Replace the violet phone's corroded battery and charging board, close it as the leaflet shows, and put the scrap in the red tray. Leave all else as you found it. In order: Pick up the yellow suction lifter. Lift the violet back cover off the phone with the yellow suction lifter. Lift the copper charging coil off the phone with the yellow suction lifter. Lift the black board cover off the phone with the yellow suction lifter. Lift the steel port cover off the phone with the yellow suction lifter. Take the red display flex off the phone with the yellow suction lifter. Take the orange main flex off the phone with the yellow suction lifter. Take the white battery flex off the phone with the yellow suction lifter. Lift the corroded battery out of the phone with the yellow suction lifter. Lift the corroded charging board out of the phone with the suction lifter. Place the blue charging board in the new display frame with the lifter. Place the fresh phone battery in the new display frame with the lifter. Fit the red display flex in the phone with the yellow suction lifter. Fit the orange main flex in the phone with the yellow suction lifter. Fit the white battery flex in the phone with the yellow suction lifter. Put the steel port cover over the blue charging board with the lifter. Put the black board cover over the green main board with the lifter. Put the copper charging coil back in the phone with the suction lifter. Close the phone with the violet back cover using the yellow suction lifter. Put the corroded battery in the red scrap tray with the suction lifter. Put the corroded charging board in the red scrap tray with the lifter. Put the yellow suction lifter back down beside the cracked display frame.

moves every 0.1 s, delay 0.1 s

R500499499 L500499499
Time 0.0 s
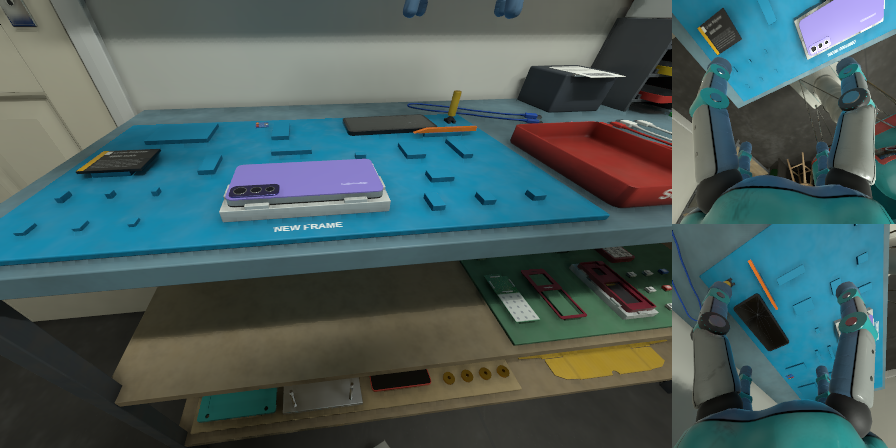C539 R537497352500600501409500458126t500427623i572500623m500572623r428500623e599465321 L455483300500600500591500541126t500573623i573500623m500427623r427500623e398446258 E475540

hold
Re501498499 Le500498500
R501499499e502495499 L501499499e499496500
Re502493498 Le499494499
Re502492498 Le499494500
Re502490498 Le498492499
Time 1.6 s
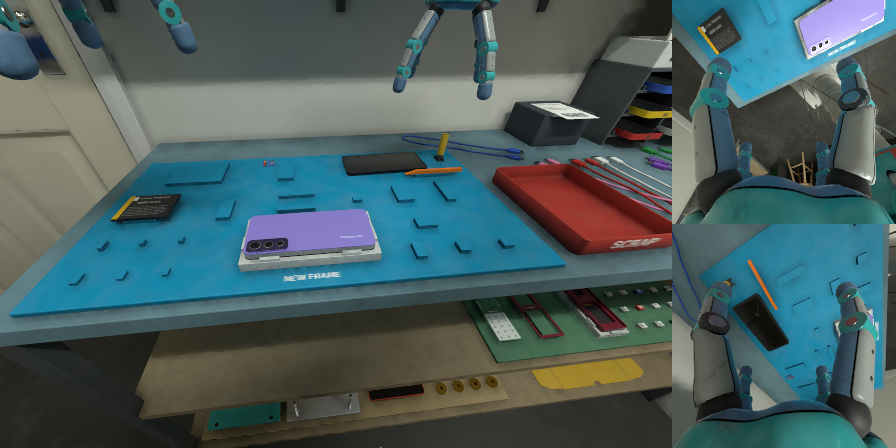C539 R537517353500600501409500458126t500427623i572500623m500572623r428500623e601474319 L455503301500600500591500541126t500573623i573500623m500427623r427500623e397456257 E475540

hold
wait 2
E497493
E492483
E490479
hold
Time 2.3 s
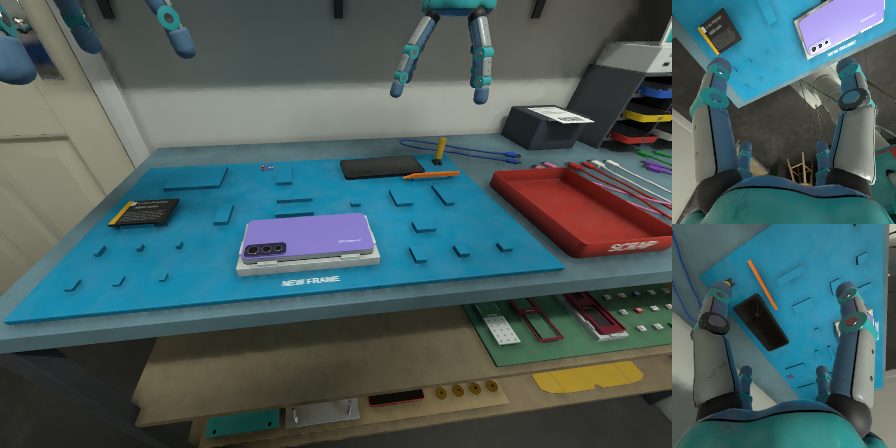C538 R536517353500600501410500457126t500427623i572500623m500572623r428500623e600475320 L454503300500600500591500542126t500573623i573500623m500427623r427500623e397457256 E474538

hold
hold
hold
hold
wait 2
R506498489
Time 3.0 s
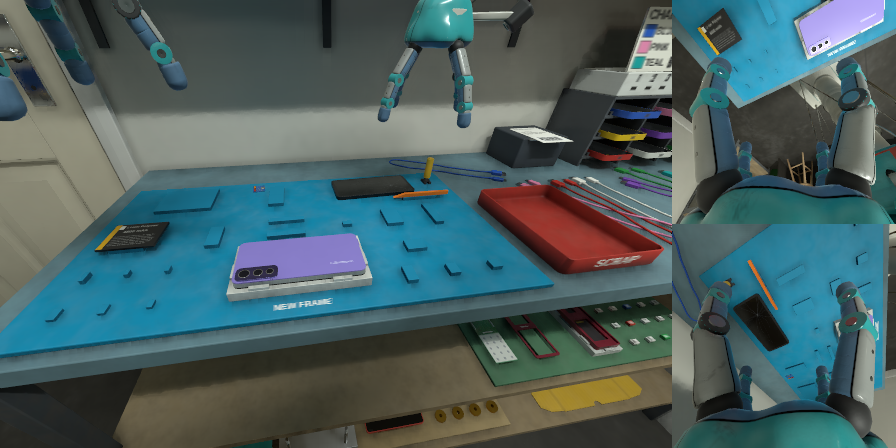C535 R533518353500600501411500455126t500427623i572500623m500572623r428500623e597476322 L452504298500600500590500544126t500573623i573500623m500427623r427500623e396458252 E473535

R511498479
R512498476
R511498479
R506498488
R502498496
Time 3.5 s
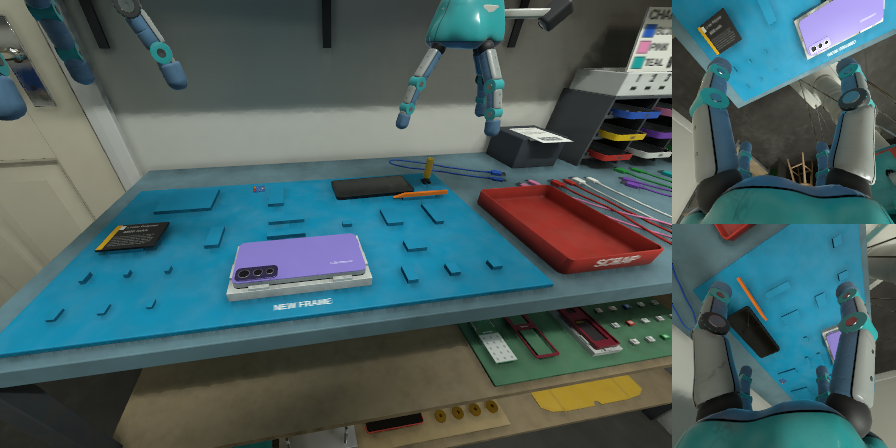C535 R538518344500600501411500455126t500427623i572500623m500572623r428500623e604475319 L452504298500600500590500544126t500573623i573500623m500427623r427500623e396458253 E473535

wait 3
R500498499
R500497499
R500496498
hold
hold
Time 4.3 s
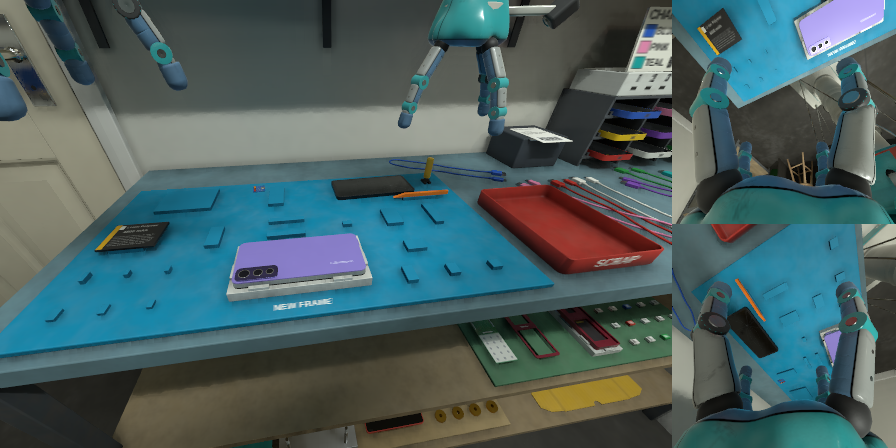C535 R538518343500600501411500455126t500427623i572500623m500572623r428500623e605474318 L452504298500600500590500544126t500573623i573500623m500427623r427500623e396458252 E473535

hold
B500500501
B500500504
B500500510
B500500518
B500501524
L500499498 B500502528
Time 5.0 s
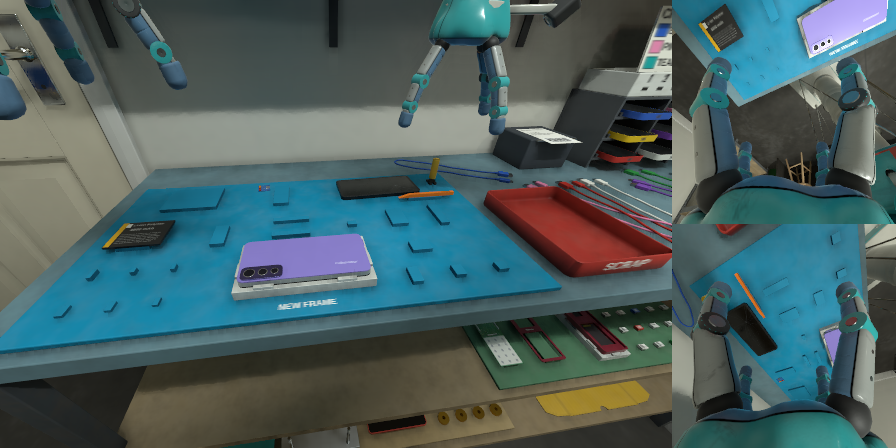C535 R538518343500600501411500455126t500427623i572500623m500572623r428500623e605474318 L452504298500600500590500544126t500573623i573500623m500427623r427500623e396458252 E473535

R500499500 B500503532
R499499500 B500504538
B500505542
L499498500 B500506546
B500508551
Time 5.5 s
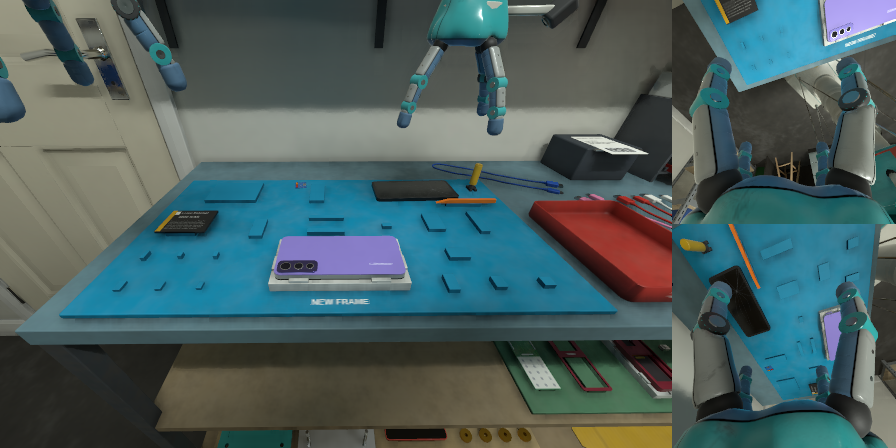C535 R537518343500600501411500455126t500427623i572500623m500572623r428500623e603474320 L452505298500600500590500544126t500573623i573500623m500427623r427500623e395458251 E473535

L500498499 B500510556
B501511561
R499498499 B504512570
B506511572
B507509572
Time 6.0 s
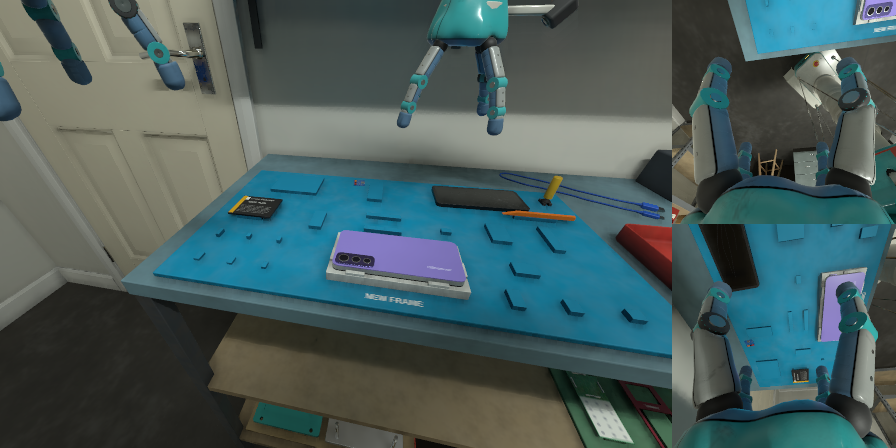C535 R537518343500600501411500455126t500427623i572500623m500572623r428500623e604474319 L452504298500600500590500544126t500573623i573500623m500427623r427500623e395458253 E473535

B507509571
B507509571
B505509570
B502510572
B500513574
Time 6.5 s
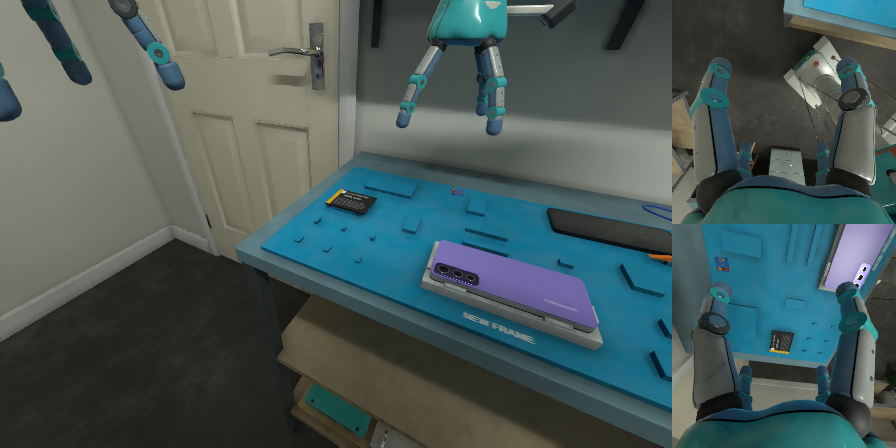C535 R537518343500600501411500455126t500427623i572500623m500572623r428500623e605474319 L452505298501600500590500544126t500573623i573500623m500427623r427500623e396458252 E473535

B500516580
L498499500 B500519582
B499521582
B498524580
B498528576
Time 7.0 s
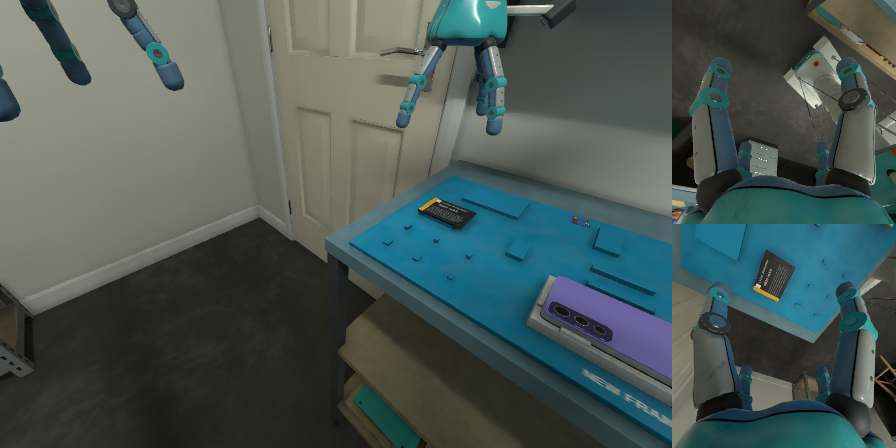C535 R537518343500600501411500455126t500427623i572500623m500572623r428500623e605474319 L452504298500600500590500544126t500573623i573500623m500427623r427500623e396458252 E473535

B499531575
B498534572
B498537563
L502498499 B498540561
B498544558
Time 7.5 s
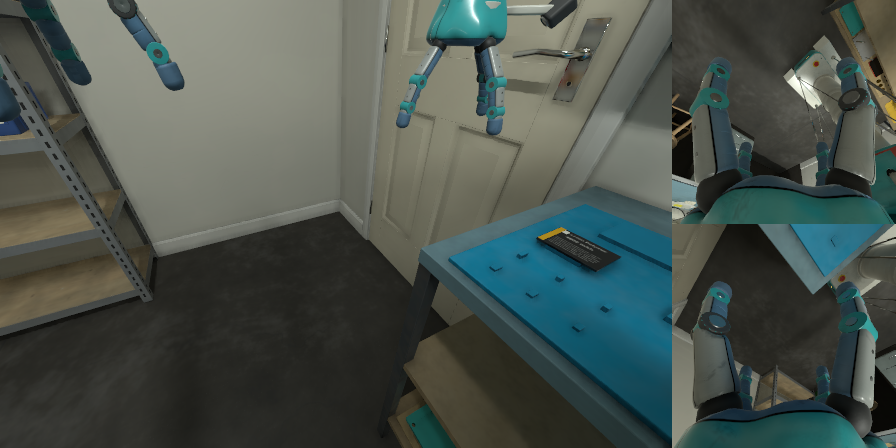C535 R537518343500600501411500455126t500427623i572500623m500572623r428500623e604474319 L452504298500600500590500544126t500573623i573500623m500427623r427500623e395458252 E473535

B498546558
R501498499 B499548564
B500550569
L498499500 B503552569
B505554570
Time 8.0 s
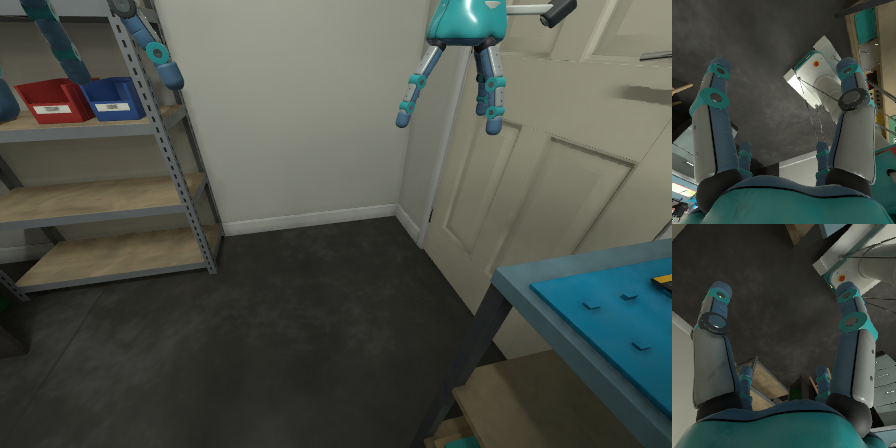C535 R537518343500600501411500455126t500427623i572500623m500572623r428500623e604474319 L452504298500600500590500544126t500573623i573500623m500427623r427500623e395458252 E473535

B501498488
B503494465
L504499502 B505492463
L504498501
R496498499
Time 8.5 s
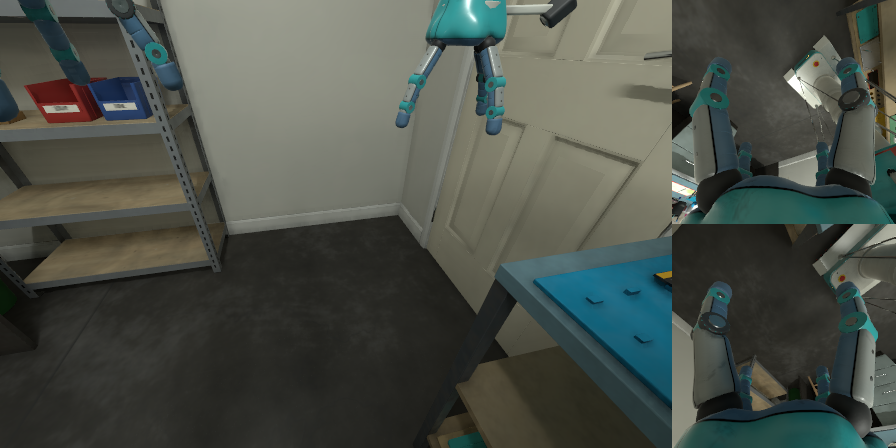C535 R537518343499600501411500455126t500427623i572500623m500572623r428500623e603474319 L452504298500600500590500544126t500573623i573500623m500427623r427500623e395458252 E473535

hold
hold
hold
hold
L500499499
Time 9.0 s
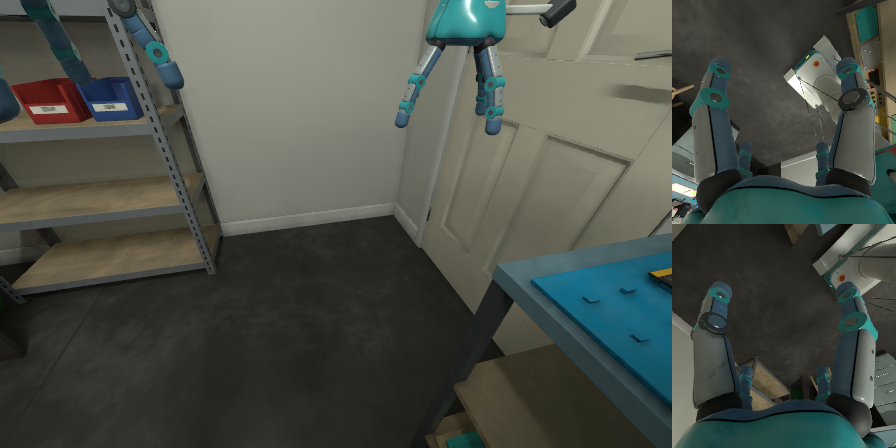C535 R537518343500600501411500455126t500427623i572500623m500572623r428500623e604474319 L452504298500600500590500544126t500573623i573500623m500427623r427500623e396458252 E473535

hold
hold
B500500500
hold
R500499500
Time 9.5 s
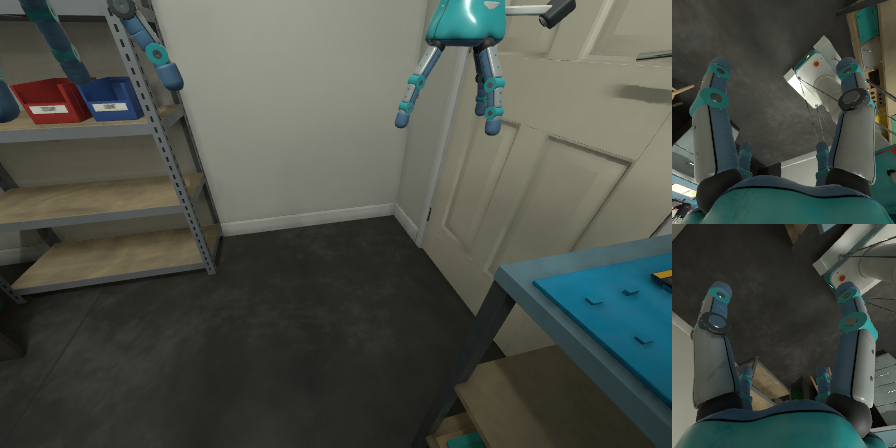C535 R537518343500600501411500455126t500427623i572500623m500572623r428500623e604474319 L452504298500600500590500544126t500573623i573500623m500427623r427500623e395458252 E473535

hold
hold
hold
B499500497
B499500493
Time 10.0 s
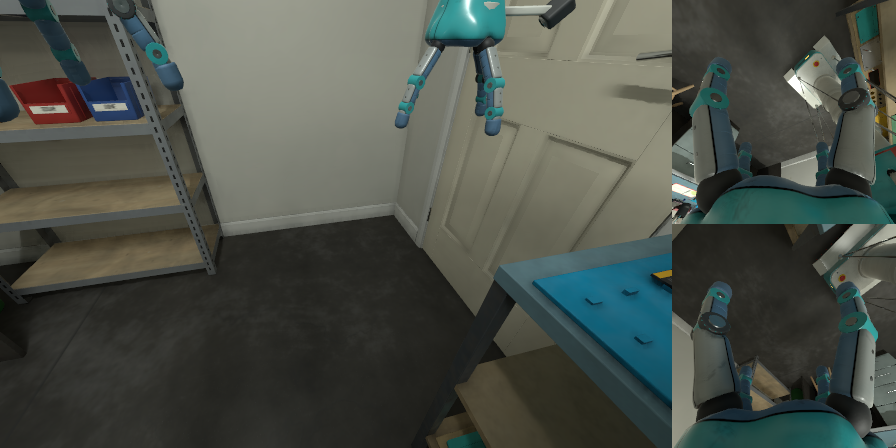C535 R537518343500600501411500455126t500427623i572500623m500572623r428500623e604474319 L452505298500600500590500544126t500573623i573500623m500427623r427500623e395458252 E473535

B500500489
B500500489
B501500503
B509499507
B521500506
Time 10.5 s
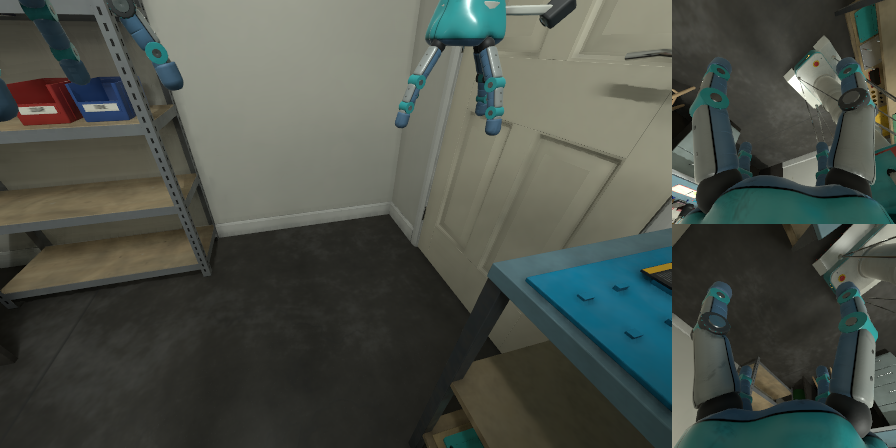C535 R537518343500600501411500455126t500427623i572500623m500572623r428500623e604474319 L452504298500600500590500544126t500573623i573500623m500427623r427500623e395458252 E473535

B533500507
B544500509
B553501509
B558501509
B560502509
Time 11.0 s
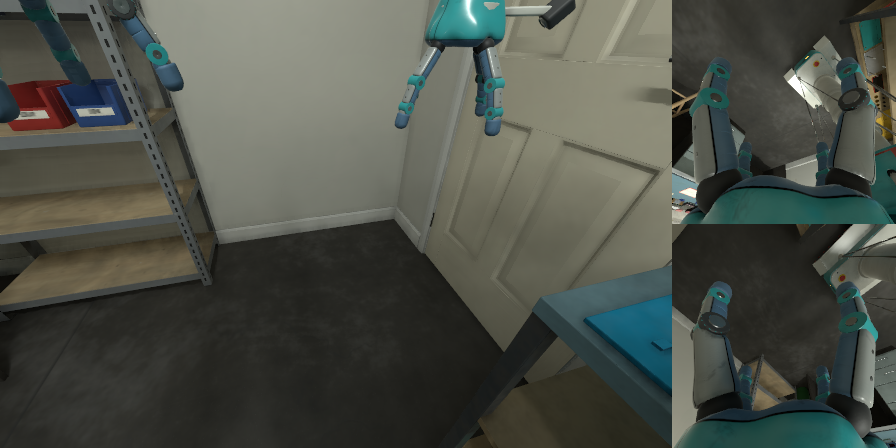C535 R537518343500600501411500455126t500427623i572500623m500572623r428500623e604475319 L452504298500600500590500544126t500573623i573500623m500427623r427500623e395458252 E473535

B560502509
B556502507
B548503505
B538503503
B526503499
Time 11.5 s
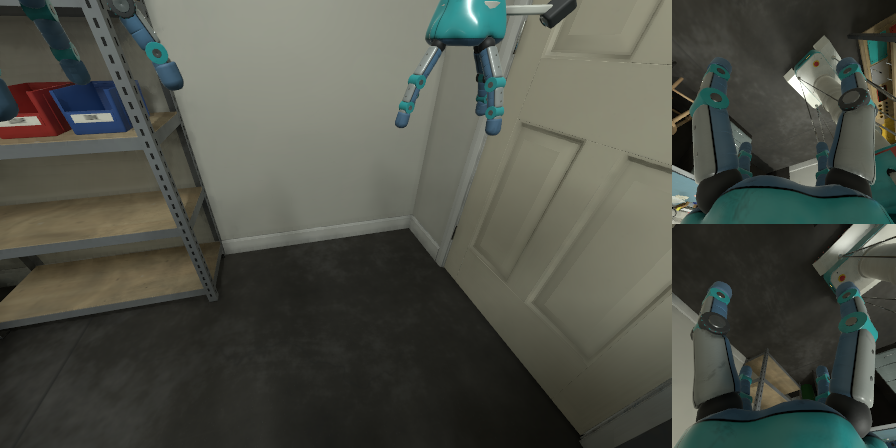C535 R537518343500600501411500455126t500427623i572500623m500572623r428500623e603474321 L452505298500600500590500544126t500573623i573500623m500427623r427500623e395458253 E473535

B512503496
B503503494
B500503490
B498503483
B497503477
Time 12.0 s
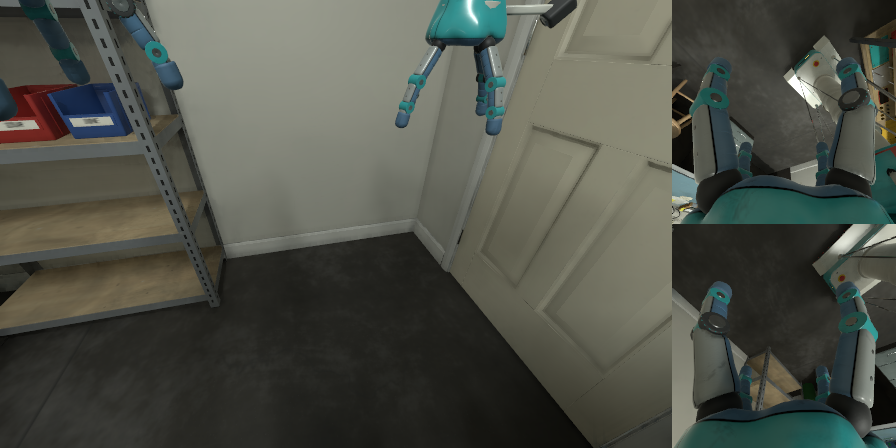C535 R537518343500600501411500455126t500427623i572500623m500572623r428500623e604474319 L452504298500600500590500544126t500573623i573500623m500427623r427500623e395458252 E473535

B496502474
B495501469
R501499499 B494499463
L501499500 B494498457
B494497451
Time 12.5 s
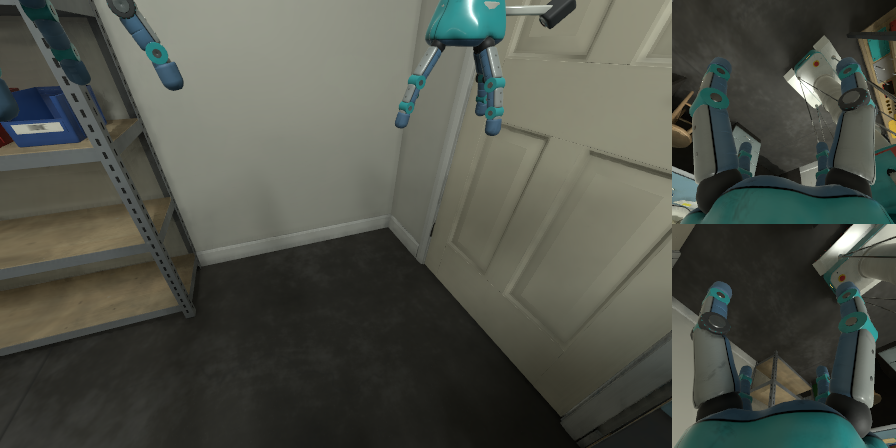C535 R537518343500600501411500455126t500427623i572500623m500572623r428500623e604474319 L452504298500600500590500544126t500573623i573500623m500427623r427500623e395458252 E473535

B494495445
B493494439
R501498499 L501498500 B492492434
R501498499 B492490427
L501499500 B491488420
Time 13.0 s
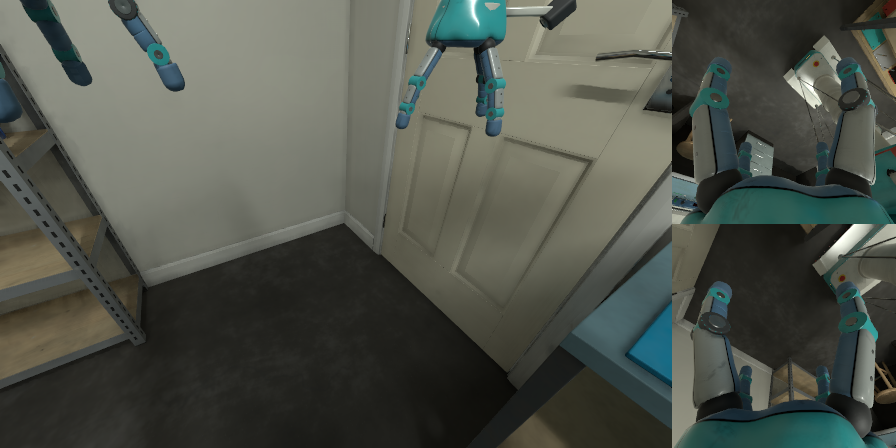C535 R537518343500600501411500455126t500427623i572500623m500572623r428500623e604474319 L452505298500600500590500544126t500573623i573500623m500427623r427500623e396458252 E473535

R501499500 L501499500 B491486416
B491484411
B491481407
B491479403
R501498500 B492477397
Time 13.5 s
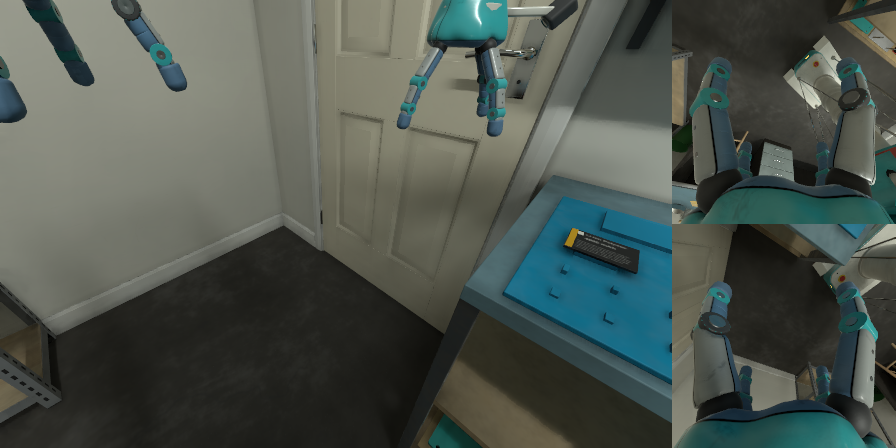C535 R537518343500600501411500455126t500427623i572500623m500572623r428500623e605474319 L452505298500600500590500544126t500573623i573500623m500427623r427500623e396458252 E473535

B493475392
R501499500500501500500 L502499500500501500500 B494472393
B494470397
B495467400
L500498500 B495465402
